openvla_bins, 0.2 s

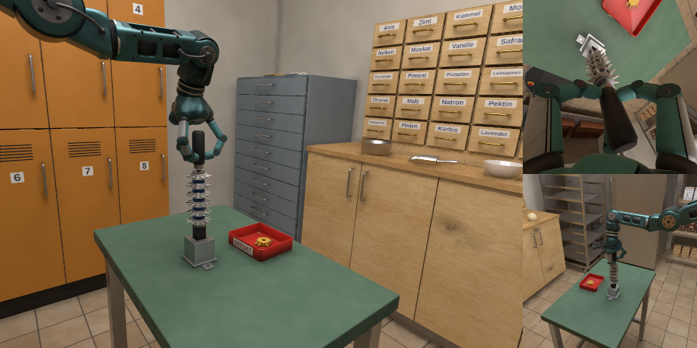R -141 -27 721, 17 99 2, 70 -10 -71, 24, tips 0 -22 135, 16 9 134, -17 10 134. Base. Camera 391, 4 -97 -23

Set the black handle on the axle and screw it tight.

126 128 127 123 216 149 15 128 128 128 128 128 128 128 128 128 128 128 128
